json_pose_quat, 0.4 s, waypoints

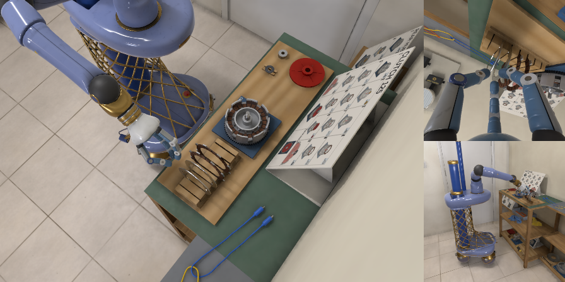R 514 -335 947, 76 1 -65, 1 100 3, 19, tips 0 -17 147, 15 9 147, -15 9 146. Base. Camera 858 -518 1838, -29 29 -91, 78 63 -5
{"arm": {"position": [0.514, -0.335, 0.947], "rotation": [0.419, 0.012, 0.908, 0.008], "gripper": 0.019, "thumb": [0.000, -0.017, 0.147], "index": [0.015, 0.009, 0.147], "middle": [-0.015, 0.009, 0.146]}, "base": [0.000, 0.000, 0.000]}

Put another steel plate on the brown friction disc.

{"arm": {"position": [0.547, -0.335, 0.923], "rotation": [0.419, 0.002, 0.908, 0.001], "thumb": [0.000, -0.018, 0.147], "middle": [-0.016, 0.010, 0.146]}}
